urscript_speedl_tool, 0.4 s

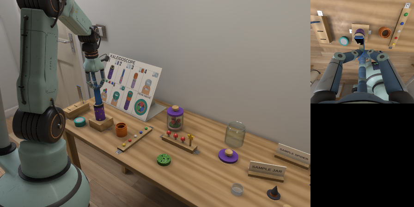R -293 509 1051, -1 100 0, 43 0 -90, 0, tips 0 -10 146, 6 4 145, -5 4 145. Base. Camera 745, -1 50 87, 100 2 0

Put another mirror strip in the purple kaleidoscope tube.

speedl(in_tool([0.000, 0.001, 0.156, 0.00, 0.00, 0.00]), a=5)
rq_move(246)
set_thumb([0.000, 0.000, 0.000])
set_index([0.000, 0.000, 0.000])
set_middle([0.000, 0.000, 0.000])
set_base([0.000, 0.000, 0.000])
